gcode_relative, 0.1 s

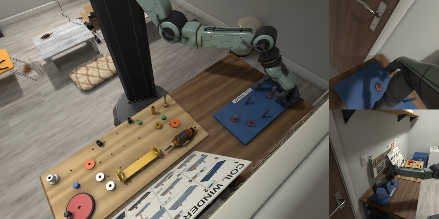R 543 565 45, 0 0 -100, 76 65 0, 115, tips 20 -13 148, 30 122 150, 8 125 150, -13 49 79. Base. Camera 902 35 673, -54 9 -84, 23 97 -5

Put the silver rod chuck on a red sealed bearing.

G91 G1 X0.5 Y-15.2 Z7.9 A0.0 B0.0 C-0.5 S107.3
M100 (thumb) 0.0 3.6 0.0
M100 (index) 0.0 -3.9 0.0
M100 (middle) 0.0 -3.5 0.0
